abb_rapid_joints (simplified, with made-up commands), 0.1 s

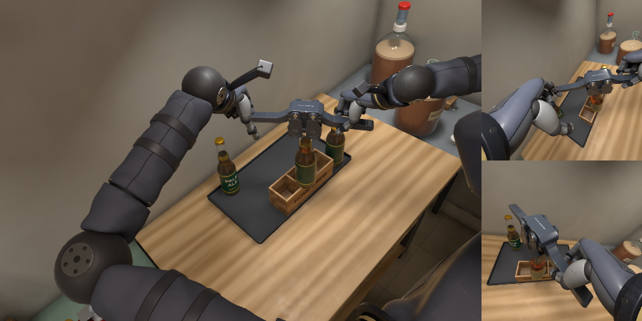R joints 92 62 -93 126 53 -64 93, 523 -178 326, 11 34 -93, 98 -22 3, 0, tips 26 32 123, 18 47 120, 6 45 58, -10 43 55, -22 42 51. L joints 98 36 -82 96 87 -63 44, 572 37 430, -12 -28 -95, -91 42 0, 44, tips 15 -6 125, 15 -87 126, 6 -44 74, -10 -40 66, -21 -39 59. Torso joints 741. Camera 50 289 944, 63 -25 -74, -49 -86 -13
T_ROB_R: MoveAbsJ [91.8,61.7,-92.7,125.8,52.9,-63.9,92.8], v10, fine, tool0;
T_ROB_R: g_MoveTo 0.0;
T_ROB_R: Set_thumb [26.1,31.7,123.3];
T_ROB_R: Set_index [17.9,47.0,120.0];
T_ROB_R: Set_middle [6.2,45.0,58.0];
T_ROB_R: Set_ring [-10.0,43.5,55.4];
T_ROB_R: Set_little [-22.3,42.3,50.6];
T_ROB_L: MoveAbsJ [97.8,36.3,-81.5,96.3,87.3,-62.8,43.8], v10, fine, tool0;
T_ROB_L: g_MoveTo 44.0;
T_ROB_L: Set_thumb [14.7,-6.3,124.6];
T_ROB_L: Set_index [14.9,-87.2,125.5];
T_ROB_L: Set_middle [6.0,-43.5,74.0];
T_ROB_L: Set_ring [-9.5,-40.1,65.6];
T_ROB_L: Set_little [-21.4,-39.1,59.5];
Set_torso [741.3];

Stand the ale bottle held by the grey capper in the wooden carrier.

T_ROB_R: MoveAbsJ [91.7,61.7,-92.6,125.8,52.8,-63.4,92.9], v10, fine, tool0;
T_ROB_R: Set_thumb [19.5,62.3,109.9];
T_ROB_R: Set_index [20.8,32.3,111.8];
T_ROB_R: Set_middle [6.5,44.8,62.7];
T_ROB_R: Set_ring [-10.1,43.5,55.5];
T_ROB_R: Set_little [-21.9,42.2,50.6];
T_ROB_L: MoveAbsJ [97.8,29.1,-80.1,90.4,89.7,-63.8,38.0], v300, fine, tool0;
T_ROB_L: g_MoveTo 43.0;
T_ROB_L: Set_thumb [14.7,-6.6,124.7];
T_ROB_L: Set_index [14.9,-86.1,125.5];
T_ROB_L: Set_middle [6.0,-43.6,73.5];
T_ROB_L: Set_ring [-9.6,-40.6,64.9];
T_ROB_L: Set_little [-21.2,-39.2,59.2];
